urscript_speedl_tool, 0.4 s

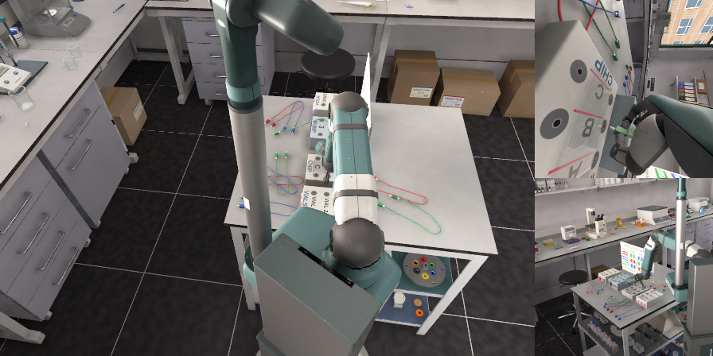R 214 1104 1071, 54 67 51, -65 -6 76, 2, tips 20 34 107, 21 56 108, 6 46 62. Base. Camera 1173, -4 76 65, 100 5 0

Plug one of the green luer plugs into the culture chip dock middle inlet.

speedl(in_tool([0.014, 0.006, 0.024, -0.06, -0.10, 0.05]), a=5)
rq_move(255)
set_thumb([0.000, 0.000, 0.000])
set_index([0.000, 0.000, 0.000])
set_middle([0.000, 0.000, 0.000])
set_base([0.000, 0.000, 0.000])
